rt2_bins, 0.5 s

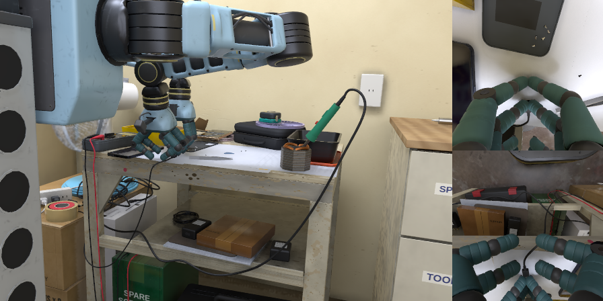R 331 -119 627, 19 0 -98, 2 100 0, 17, tips 19 -17 109, 19 16 110, -19 16 109, -19 -17 109. L 426 -122 636, -4 0 -100, 3 -100 0, 0, tips 19 7 130, 19 -6 130, -19 -5 130, -19 8 130. Base. Camera -526 -528 841, 94 27 -19, 28 -96 3

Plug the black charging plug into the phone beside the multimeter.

0 128 128 128 128 128 128 216 128 128 128 128 128 128 128 128 128 128 128 128 126 128 133 128 128 128 255 128 128 128 128 128 128 128 128 128 128 128 128 128 128 128
